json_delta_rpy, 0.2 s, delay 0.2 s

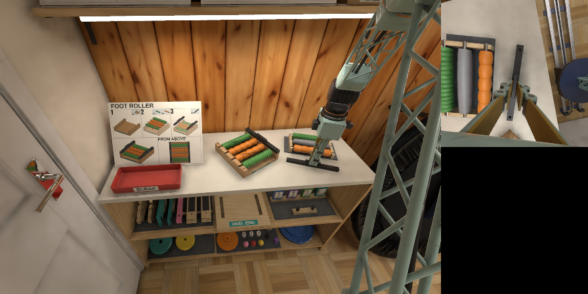R 673 -294 40, 0 0 -100, -93 37 0, 13. Base. Head -5 40. Camera 65 203 665, 76 -7 -64, -9 -100 0

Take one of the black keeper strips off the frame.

{"arm": {"grip": 0.23}}
